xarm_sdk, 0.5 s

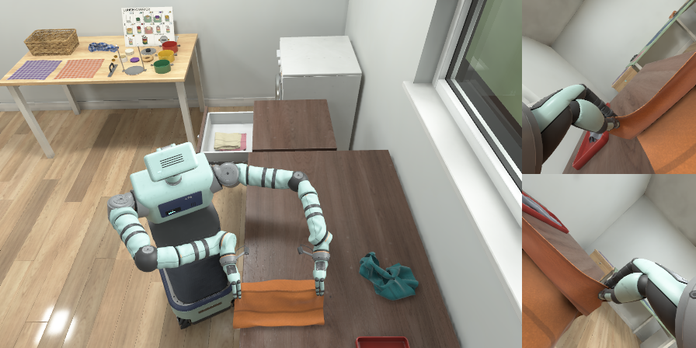R 607 73 898, 53 -12 -84, 82 -18 54, 0, tips 13 34 105, 17 44 106, 3 38 105. L 725 343 898, 48 -24 -84, -75 39 -54, 0, tips 11 -31 105, 15 -40 104, 3 -40 106. Base. Camera 1270 -96 2169, -66 28 -70, 42 91 -3
right.set_servo_cartesian([606.9, 73.4, 898.1, 147.0, -0.2, 77.5])
right.set_gripper_position(0)
right.move_thumb(13.1, 34.3, 105.3)
right.move_index(17.0, 43.7, 105.9)
right.move_middle(2.8, 38.4, 105.1)
left.set_servo_cartesian([724.8, 342.6, 898.5, -147.2, 0.3, -117.2])
left.set_gripper_position(0)
left.move_thumb(11.0, -31.3, 104.9)
left.move_index(14.6, -39.5, 104.3)
left.move_middle(2.8, -39.5, 105.9)
base.move(0.0, 0.0, 0.0)

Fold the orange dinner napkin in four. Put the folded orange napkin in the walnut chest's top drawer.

right.set_servo_cartesian([573.9, 86.7, 869.3, 146.0, 0.3, 78.0])
right.move_thumb(13.7, 51.2, 98.8)
right.move_index(16.4, 32.2, 102.0)
right.move_middle(3.8, 33.6, 102.3)
left.set_servo_cartesian([689.2, 357.3, 868.7, -145.8, 0.2, -118.8])
left.move_thumb(14.0, -47.4, 99.2)
left.move_index(16.0, -30.6, 101.4)
left.move_middle(3.9, -33.2, 102.3)
base.move(0.2, 0.0, 0.0)
